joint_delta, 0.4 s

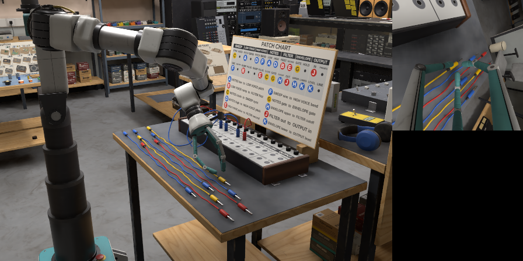R joints 83 42 -116 99 -128 95 24, 489 -368 45, 15 -67 -73, -77 -54 34, 25, tips 0 -19 200, 16 9 199, -17 9 199. Torso joints 445. Base. Camera -19 -1448 607, 34 88 -34, 93 -37 -2

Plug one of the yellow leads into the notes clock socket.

R471484509435510485507500t500499500i500500500m500501500 B500500500
